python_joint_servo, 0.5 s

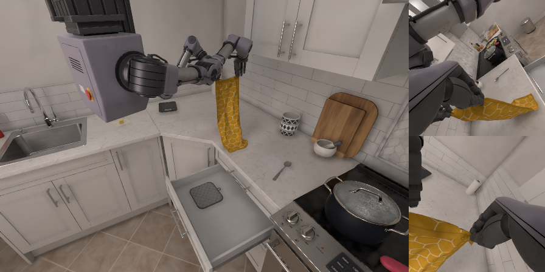R joints 73 -16 40 16 -75 -34, 756 -11 723, 13 5 -99, 66 74 12, 0, tips 14 39 125, 21 50 126, 5 52 125, -11 47 122, -28 48 109. L joints 50 -11 90 44 -110 -59, 608 36 722, 23 -24 -94, 2 97 -24, 0, tips 14 -39 126, 20 -47 124, 5 -50 127, -11 -47 122, -28 -48 109. Torso joints 780. Base. Camera -240 -754 1052, 58 62 -53, 72 -70 -3
right.servo_j([1.272, -0.286, 0.697, 0.284, -1.302, -0.591])
right.gripper.move(0.000)
right.move_thumb(0.014, 0.039, 0.125)
right.move_index(0.021, 0.050, 0.126)
right.move_middle(0.005, 0.052, 0.125)
right.move_ring(-0.011, 0.047, 0.122)
right.move_little(-0.028, 0.048, 0.109)
left.servo_j([0.865, -0.200, 1.568, 0.770, -1.925, -1.038])
left.gripper.move(0.000)
left.move_thumb(0.014, -0.039, 0.126)
left.move_index(0.020, -0.047, 0.124)
left.move_middle(0.005, -0.050, 0.127)
left.move_ring(-0.011, -0.047, 0.122)
left.move_little(-0.028, -0.048, 0.109)
torso.move(0.780)
base.move(0.000, 0.000, 0.000)

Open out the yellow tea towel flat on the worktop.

right.servo_j([1.273, -0.285, 0.696, 0.284, -1.301, -0.591])
right.move_thumb(0.018, 0.060, 0.116)
right.move_index(0.020, 0.038, 0.120)
right.move_middle(0.005, 0.046, 0.123)
right.move_ring(-0.010, 0.047, 0.122)
right.move_little(-0.029, 0.049, 0.109)
left.move_thumb(0.016, -0.055, 0.121)
left.move_index(0.020, -0.042, 0.122)
left.move_middle(0.005, -0.044, 0.124)
left.move_little(-0.028, -0.049, 0.109)
base.move(0.008, 0.022, -0.001)
